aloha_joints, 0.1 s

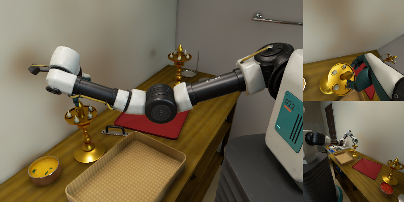R joints 65 8 49 -35 -104 72, 610 -417 276, 0 -1 -100, 0 -100 1, 42, tips 15 18 124, 24 75 126, 6 75 125, -10 40 66, -22 39 60. Torso joints 361. Base. Camera 420 342 728, -10 -84 -54, -99 13 -2
[1.126, 0.145, 0.860, -0.605, -1.819, 1.249, 0.43, 0.015, 0.018, 0.124, 0.024, 0.075, 0.126, 0.006, 0.075, 0.125, -0.010, 0.040, 0.066, -0.022, 0.039, 0.060, 0.361, 0.000, 0.000, 0.000]

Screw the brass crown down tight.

[1.163, 0.200, 0.923, -0.591, -1.879, 1.157, 0.43, 0.015, 0.019, 0.124, 0.024, 0.076, 0.125, 0.006, 0.075, 0.125, -0.010, 0.040, 0.066, -0.021, 0.039, 0.060, 0.361, 0.000, 0.000, 0.000]
